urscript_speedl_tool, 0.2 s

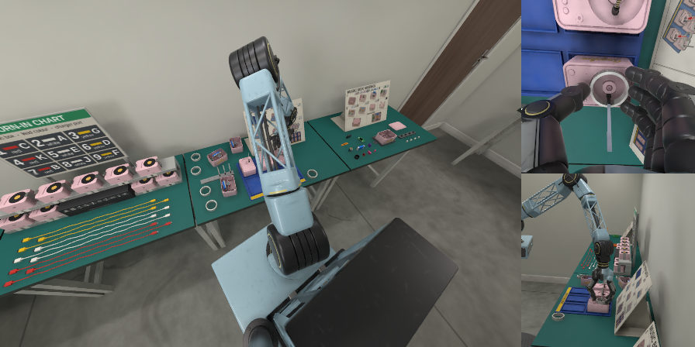R 140 820 815, 0 100 0, -38 0 93, 57, tips 0 -39 176, 30 32 178, 0 41 179, -30 32 177. Camera 1700, 0 80 60, 100 0 0

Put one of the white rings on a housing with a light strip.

speedl(in_tool([0.000, 0.000, 0.000, 0.00, 0.00, 0.00]), a=5)
rq_move(157)
set_thumb([0.000, -0.022, 0.003])
set_index([0.000, 0.005, 0.000])
set_middle([0.000, 0.033, 0.003])
set_ring([0.000, 0.008, 0.000])
